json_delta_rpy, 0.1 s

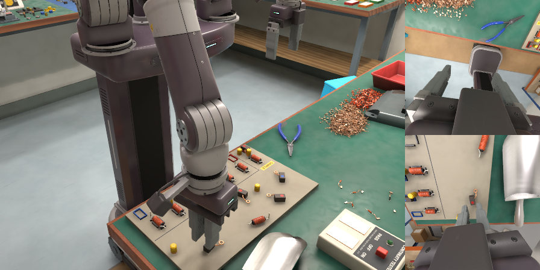R 520 -308 53, 0 1 -100, 99 16 0, 19. L 289 215 202, -1 0 -100, 0 -100 0, 94. Base. Camera 819 -596 526, -61 58 -54, 69 72 -1

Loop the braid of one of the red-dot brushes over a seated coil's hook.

{}
